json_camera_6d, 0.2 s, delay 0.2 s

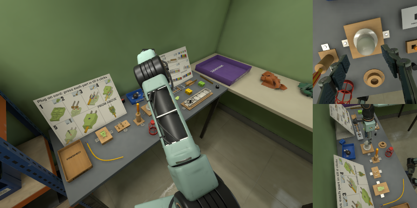R -41 -58 906, 0 73 68, 73 -47 50, 69. Camera 1519, 0 -73 -68
{"arm": {"position": [-0.041, -0.058, 0.906], "rotation": [-0.681, -0.500, 0.535, 0.732, -0.467, 0.495], "gripper": 0.069}}

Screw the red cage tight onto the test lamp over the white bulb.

{"arm": {"position": [-0.034, -0.023, 0.851], "rotation": [-1.000, 0.021, -0.019, -0.029, -0.681, 0.732], "gripper": 0.069}}
